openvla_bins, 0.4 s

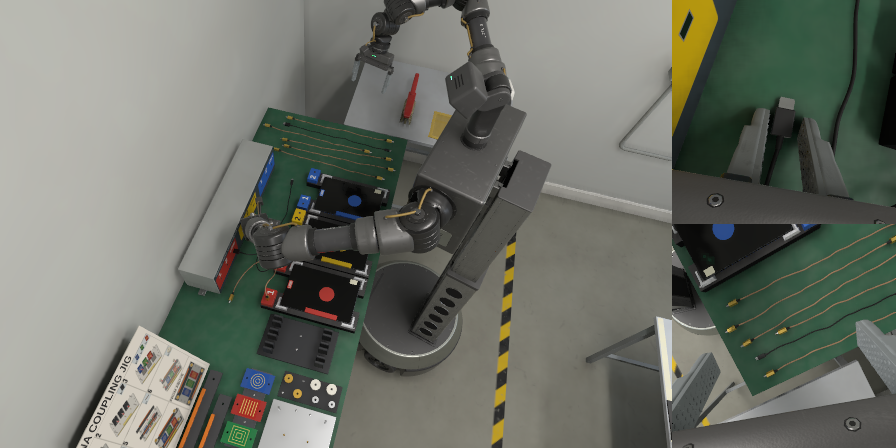R 118 -502 1600, -21 73 65, -87 -45 22, 110. L -252 -4 1687, 6 -7 100, 98 17 -5, 25. Base. Camera 1475, 5 -51 -86

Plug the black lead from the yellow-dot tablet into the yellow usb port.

128 128 128 128 128 128 255 128 128 128 128 128 128 0 128 128 128
